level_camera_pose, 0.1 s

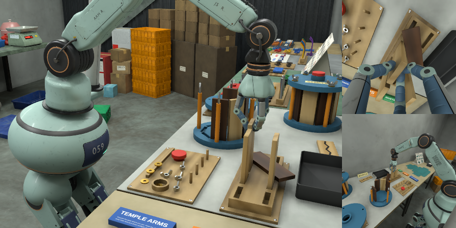R 230 355 902, 0 100 0, 93 0 -37, 5, tips 0 -15 146, 5 7 143, -5 7 144. Base. Camera 516, 0 33 94, 100 0 0
R557589475500600500593500463005t500500500i500500500m500500500 B500500500

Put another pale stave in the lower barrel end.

R557583476500600500593500463040t500536473i468477464m533477463
